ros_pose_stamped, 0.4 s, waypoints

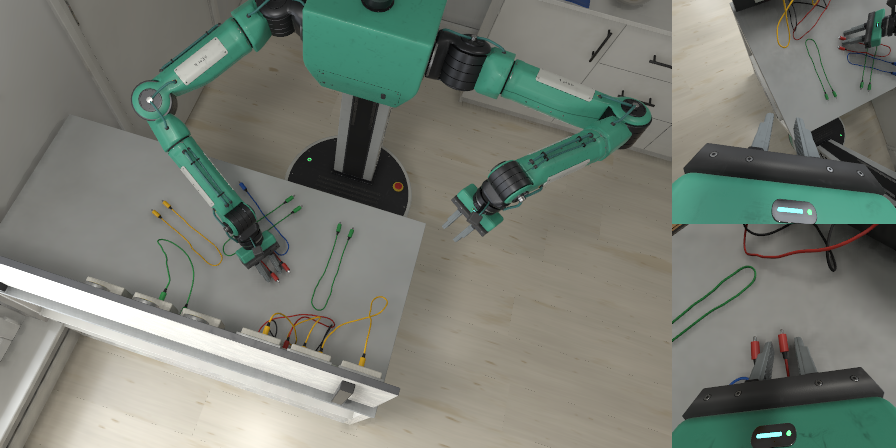R 632 -87 16, 35 54 -77, 84 -55 -1, 31. L 474 342 323, 27 -29 -92, -57 -82 9, 31. Base. Camera 1031 149 1468, -39 -7 -92, -30 95 6
right_pose: {position: {x: 0.6318, y: -0.0866, z: 0.0157}, orientation: {x: -0.828, y: -0.445, z: -0.299, w: 0.165}}
right_gripper: {position: 0.0306}
left_pose: {position: {x: 0.4743, y: 0.3421, z: 0.3229}, orientation: {x: 0.938, y: -0.283, z: 0.175, w: 0.099}}
left_gripper: {position: 0.0306}
base: {forward: 0.0000, left: 0.0000, turn_left: 0.000}

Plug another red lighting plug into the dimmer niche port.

right_pose: {position: {x: 0.6315, y: -0.0865, z: 0.0139}, orientation: {x: -0.828, y: -0.445, z: -0.298, w: 0.165}}
right_gripper: {position: 0.0000}
left_pose: {position: {x: 0.4748, y: 0.3422, z: 0.3225}, orientation: {x: 0.938, y: -0.283, z: 0.175, w: 0.099}}
